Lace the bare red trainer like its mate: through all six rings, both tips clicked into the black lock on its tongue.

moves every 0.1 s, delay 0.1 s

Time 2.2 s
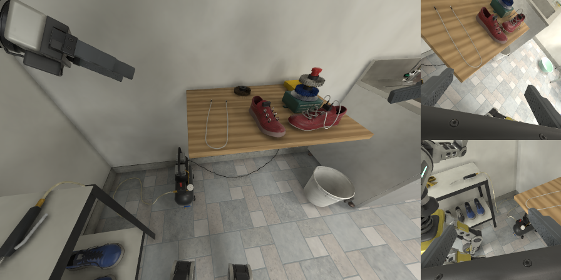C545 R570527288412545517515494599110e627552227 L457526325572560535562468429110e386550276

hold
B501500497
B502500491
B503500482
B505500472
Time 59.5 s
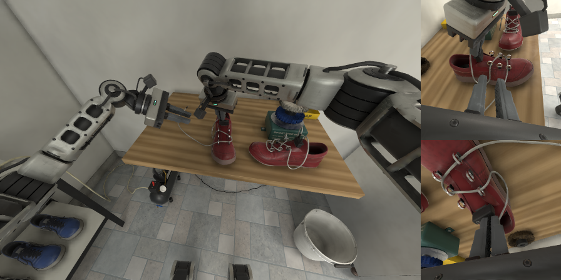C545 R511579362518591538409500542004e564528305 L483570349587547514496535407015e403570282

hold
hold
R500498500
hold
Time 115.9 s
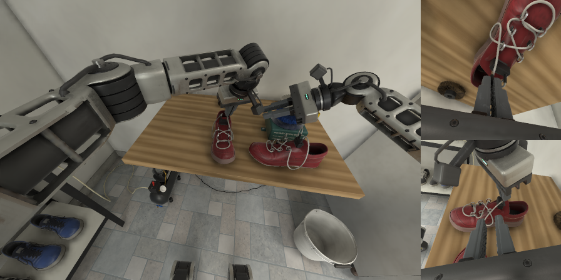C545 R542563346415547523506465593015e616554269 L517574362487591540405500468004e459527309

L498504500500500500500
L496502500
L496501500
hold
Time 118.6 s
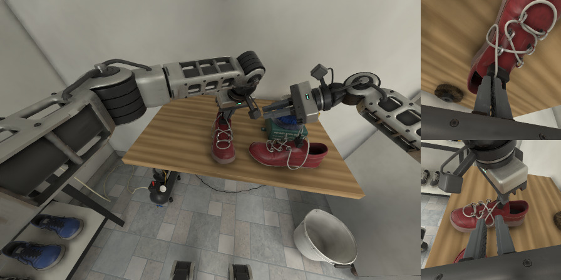C545 R542563346415547523506465593015e616554268 L516578363487591540405500469004e458529309

hold
L501500499
L500501499500500500510
hold
L500501500
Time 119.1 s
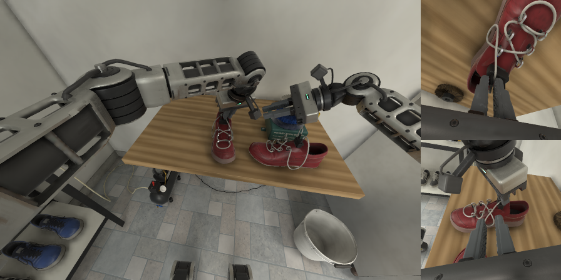C545 R542563346415547523506465593015e616554268 L516578362487591540405500469013e458529309

hold
R500500500500500499535 L500500500
R501499499500500498500 L500497498
R502498498500501497500 L501492496
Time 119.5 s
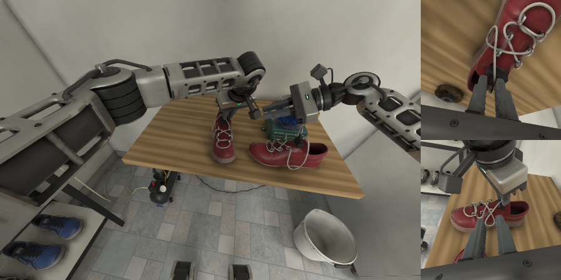C545 R542563346415547523506465593033e616554268 L516578362487591540405500469014e458529309

R504497496499502495500 L502484493e499496500
R506495495499503492500 L502478490500498499536
R508493495500504490500 L497477488500494495500
R508493494500504490500 L491478487499490490500
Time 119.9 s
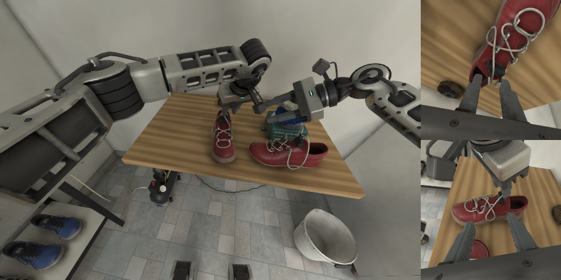C545 R545561344421555525506465594050e617551268 L517571359488591540406502467044e458527309

R508494494499504490500 L483481486498485484500
R507493494499503489500 L478483486498481480500
R507493495499503490500 L476485486498479479500
R506495495499503492500 L476485485497478479500
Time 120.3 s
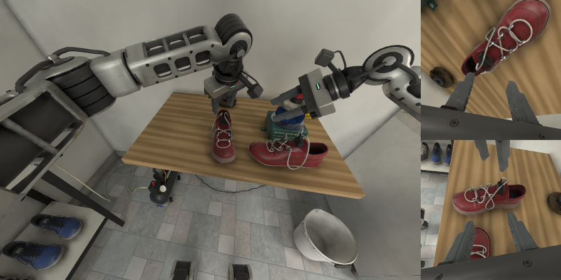C545 R548558342432567529505465593050e619545267 L509562353502593537419523445050e444526310

R505497497499502494500 L476485485496478479500
R502498498500501497500 L475485485494478479500
L475485486492478479500
L476485485491479479500
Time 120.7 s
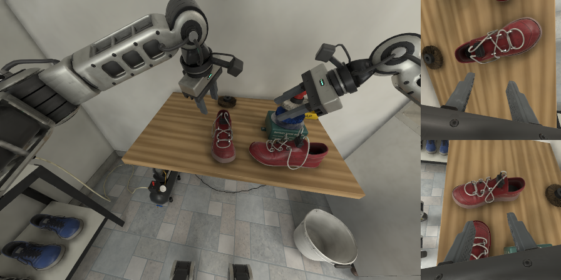C545 R550557341437572531506465594050e620543267 L498556346520592534452539422050e425530308

L477485486491480480500
L479487487491482482500
R500500500500500499500 L485491490493486487500
L490494494496491492500
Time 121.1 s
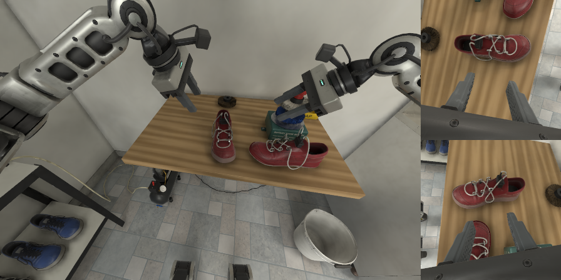C545 R550557341437572531506465594050e620543267 L489550340537588530488537408050e410534302

R500500500500500500500 L496497498498496496500
L499499500
L500500500
hold
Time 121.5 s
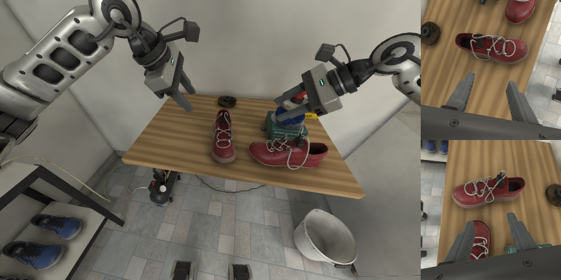C545 R550557341438572531505465594050e620543267 L487548339539587530495535406050e407535299

hold
hold
hold
hold
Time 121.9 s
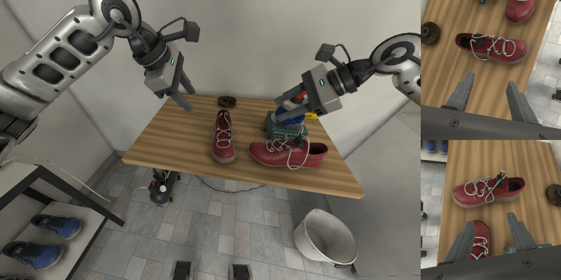C545 R550557341438572531505465594050e620543267 L487548339539587530495535406050e407535299

hold
hold
hold
hold
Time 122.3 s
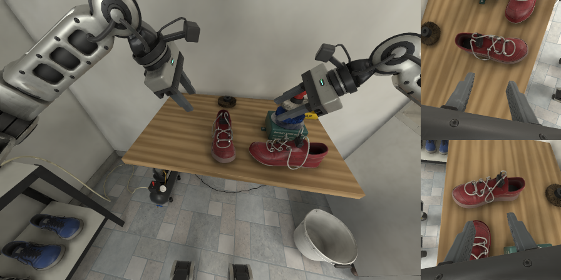C545 R550557341438572531505465594050e620543267 L487548339539587530495535406050e407535299

done
